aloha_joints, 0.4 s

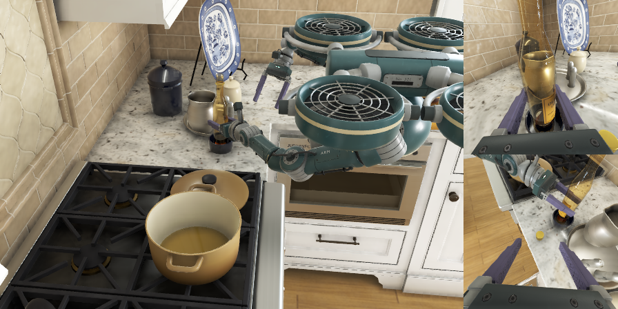R joints 3 71 18 106 -74 87 -44, 325 -289 1063, 32 56 -77, 87 -50 0, 80. L joints 58 -8 -69 53 -126 13 -4, 489 -208 1020, 54 -80 -25, -83 -56 0, 51. Torso joints 597. Camera 294 1213 1834, 9 -83 -55, -99 -11 0
[1.005, -0.132, -1.205, 0.925, -2.206, 0.224, -0.072, 0.64, 0.060, 1.245, 0.313, 1.849, -1.294, 1.517, -0.766, 1.00, 0.597]

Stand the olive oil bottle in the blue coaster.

[1.021, -0.140, -1.268, 0.873, -2.113, 0.169, -0.114, 0.52, 0.060, 1.245, 0.312, 1.848, -1.294, 1.517, -0.767, 1.00, 0.598]
